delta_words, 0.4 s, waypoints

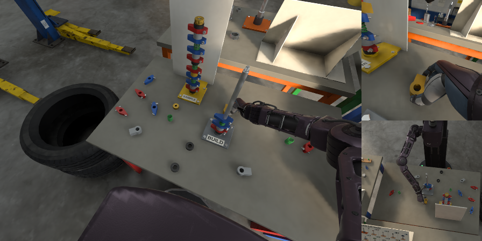R 226 598 427, -46 87 19, 39 0 92, 30, tips 13 10 105, 13 68 105, 5 37 59, -8 33 53, -18 33 48. Base. Head 24 59. Camera 1334, 0 85 52, 100 0 0

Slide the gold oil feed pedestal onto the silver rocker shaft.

R right 1 up 39 away 2 tipaway 0 close 15t501523496i502478496m500500497r500500497l500500497
